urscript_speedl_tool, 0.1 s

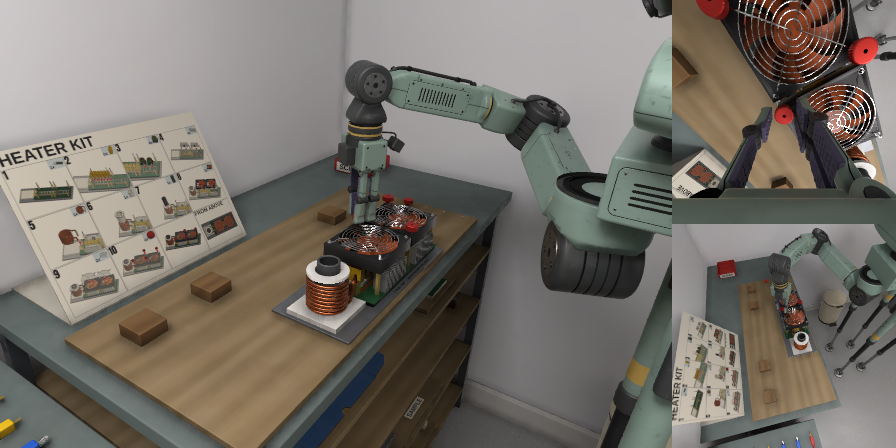R 61 383 891, -1 100 0, 46 0 -89, 30. Base. Camera 514, 2 42 91, 100 -4 0

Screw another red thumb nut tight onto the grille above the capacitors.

speedl(in_tool([0.001, -0.006, 0.000, 0.00, 0.01, -2.21]), a=5)
rq_move(191)
set_base([0.000, 0.000, 0.00])
